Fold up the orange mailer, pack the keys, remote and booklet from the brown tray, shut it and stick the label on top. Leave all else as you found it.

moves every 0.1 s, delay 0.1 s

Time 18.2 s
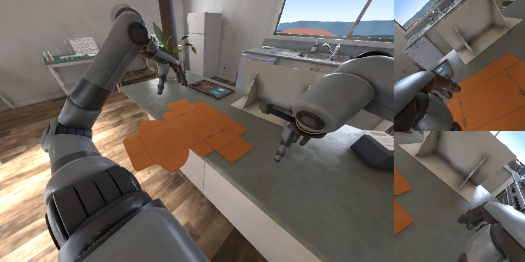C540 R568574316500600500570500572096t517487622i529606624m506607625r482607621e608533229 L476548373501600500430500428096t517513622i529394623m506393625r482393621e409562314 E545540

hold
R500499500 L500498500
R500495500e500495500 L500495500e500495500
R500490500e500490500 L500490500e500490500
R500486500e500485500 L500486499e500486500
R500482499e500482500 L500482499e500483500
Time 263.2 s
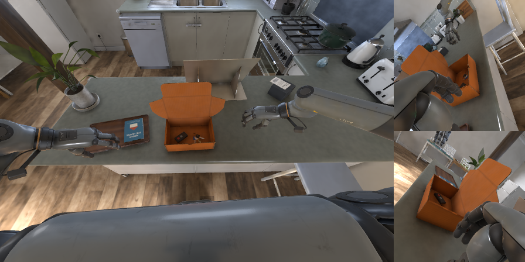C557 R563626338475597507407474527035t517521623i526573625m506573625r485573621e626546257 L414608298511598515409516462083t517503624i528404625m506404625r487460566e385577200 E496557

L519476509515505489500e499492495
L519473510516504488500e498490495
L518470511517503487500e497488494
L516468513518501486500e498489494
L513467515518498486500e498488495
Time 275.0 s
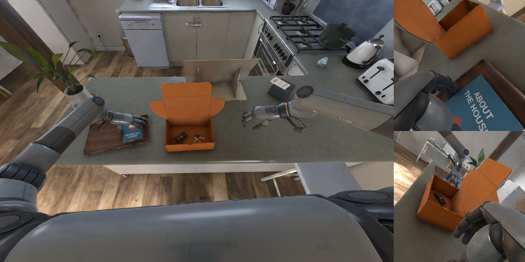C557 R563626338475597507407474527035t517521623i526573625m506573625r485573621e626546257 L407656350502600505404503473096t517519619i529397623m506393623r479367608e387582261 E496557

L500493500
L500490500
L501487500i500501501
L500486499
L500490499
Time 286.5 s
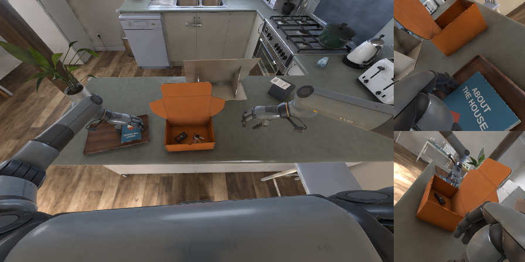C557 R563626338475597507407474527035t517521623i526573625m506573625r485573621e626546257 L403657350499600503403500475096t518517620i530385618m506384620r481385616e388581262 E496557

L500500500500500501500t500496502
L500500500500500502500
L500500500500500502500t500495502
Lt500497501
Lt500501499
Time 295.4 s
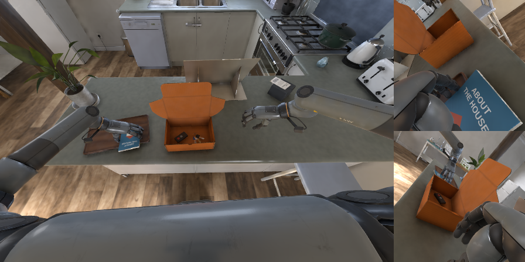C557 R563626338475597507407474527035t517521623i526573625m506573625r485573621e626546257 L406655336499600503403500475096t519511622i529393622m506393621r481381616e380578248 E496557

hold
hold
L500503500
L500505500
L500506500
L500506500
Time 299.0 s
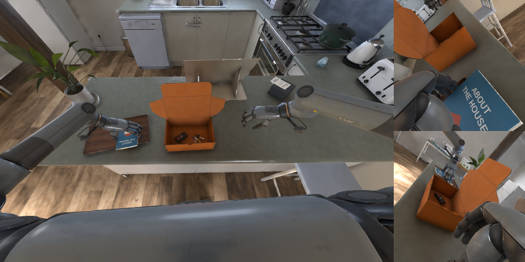C557 R563626338475597507407474527035t517521623i526573625m506573625r485573621e626546257 L406649335499600503403499475096t519511621i529394622m506394622r481381616e379575247 E496557

L500500500r501506502
Lr501506502
hold
hold
hold
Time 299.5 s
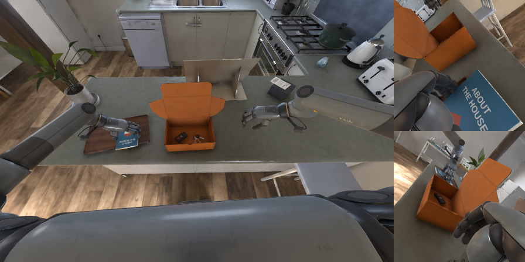C557 R563626338475597507407474527035t517521623i526573625m506573625r485573621e626546257 L406649335499600503403499475096t519511621i529394622m506394622r482390620e379575247 E496557

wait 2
L505487498500492500500
L511475497501485501500
L514471495501482501500
L514473494501481501500e490475484
L514477495501482501500e492476486
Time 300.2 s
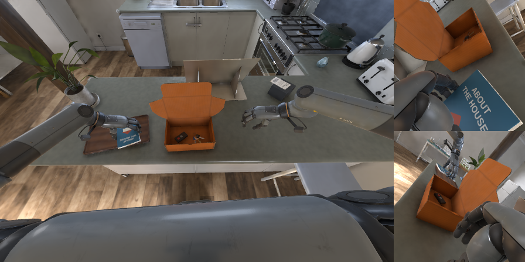C557 R563626338475597507407474527035t517521623i526573625m506573625r485573621e626546257 L411640334496600504411498455096t519511621i529394622m506394622r482390620e376569241 E496557

L515482497501482501500e494479488
L515486497501482500500
L516488496501482500500
L516491496501481501500
L517493496501481501500
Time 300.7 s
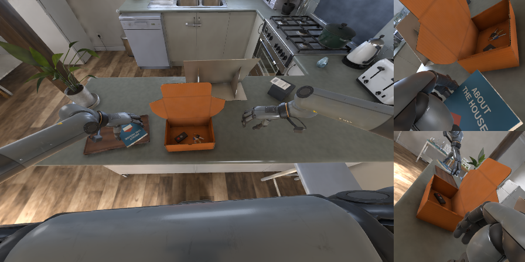C557 R563626338475597507407474527035t517521623i526573625m506573625r485573621e626546257 L419631332493600504432498427096t519511621i529394622m506394622r482390620e373560234 E496557

L517494496501482500500
L517495497501482501500
L517497497501482501500
L517497497502482501500
L518497497501482501500
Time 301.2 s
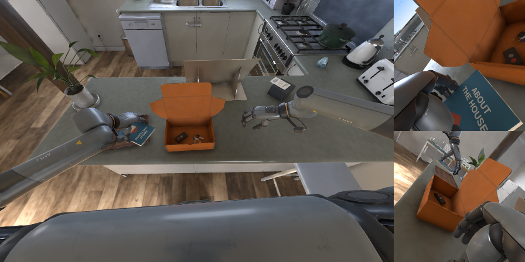C557 R563626338475597507407474527035t517521623i526573625m506573625r485573621e626546257 L428629331491600503461499408096t519511621i529394622m506394622r482390620e375568231 E496557

L519496497501481501500
L522496498501482501500
L526497499501482501500
L532498501501484502500
L536498502501486502500
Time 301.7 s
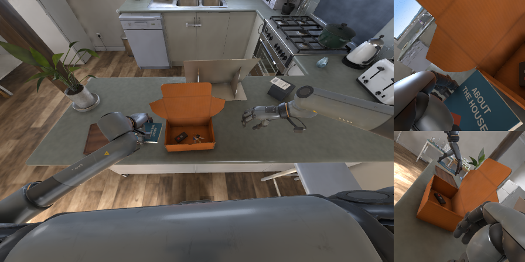C557 R563626338475597507407474527035t517521623i526573625m506573625r485573621e626546257 L440627329488599501496500400096t519511621i529394622m506394622r482390620e383586236 E496557

L539499503501491501500
L539500504500497500500
L539500505
L538501505
L538501506
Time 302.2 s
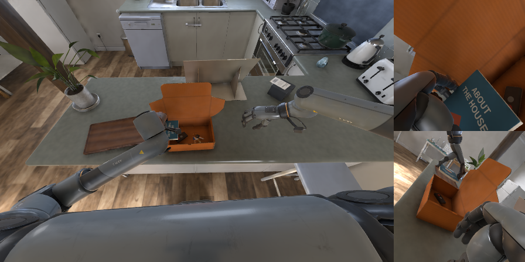C557 R563626338475597507407474527035t517521623i526573625m506573625r485573621e626546257 L461627332487599500507501400096t519511621i529394622m506394622r482390620e398599251 E496557

L538501506e527509526
L538502506e527506525
L535503507e527505521
L530506509e524503517
L524510510
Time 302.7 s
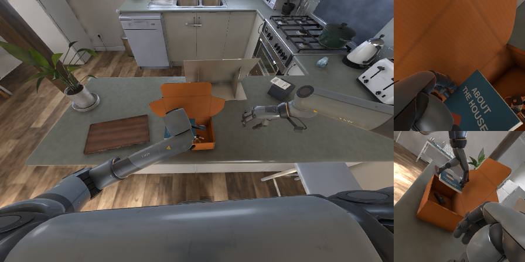C557 R563626338475597507407474527035t517521623i526573625m506573625r485573621e626546257 L481628336487599500507501400096t519511621i529394622m506394622r482390620e413604265 E496557

L518515509
L512519507
L506522504
L502524501
L500526499
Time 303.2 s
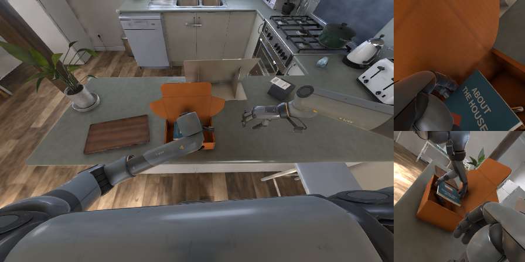C557 R563626338475597507407474527035t517521623i526573625m506573625r485573621e626546257 L489639339487599500506501400096t519511621i529394622m506394622r482390620e420605268 E496557

L500525499
L500521500e499501497
L500519500e499500498
L499515500e500501498
L500513499e501502498
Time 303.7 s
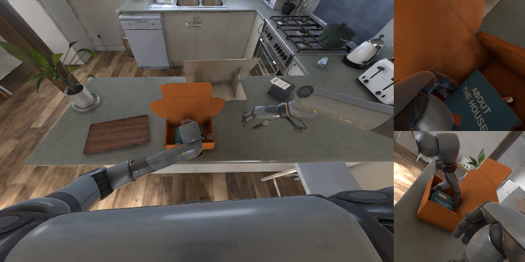C557 R563626338475597507407474527035t517521623i526573625m506573625r485573621e626546257 L489651339487599500506501400096t519511621i529394622m506394622r482390620e420607266 E496557

L500507499
hold
hold
L499500500500499500500t500498501i500502501m500502501
Lt499500500i500501500m500501500
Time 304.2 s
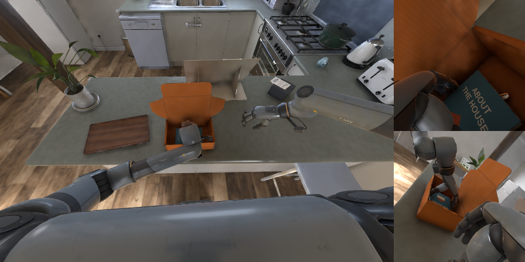C557 R563626338475597507407474527035t517521623i526573625m506573625r485573621e626546257 L489654339487599500506501400096t519511621i529394622m506394622r482390620e420607265 E496557

Lt500499500i500501500m500501500
Li500500499m500500499
L500495500i500500501m500501500
L500488500i500501500m500501500
L500479500t498504499i501494498m500493499
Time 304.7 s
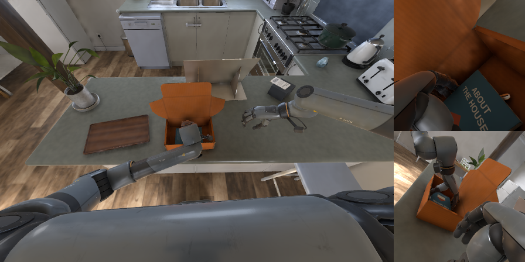C557 R563626338475597507407474527035t517521623i526573625m506573625r485573621e626546257 L489652339487599500507501400096t519512621i529392622m506393621r482390620e420607265 E496557

L500471500t498499501i501497499m500495500r500501500
L500464499t499495502i500499500m500497500r500498498
L498461498500501500500t500504498i500500501m500500501e496494508
L491462492502504498500m500500501e484493499
L478465481505508495500t500507497r500499500e466494481
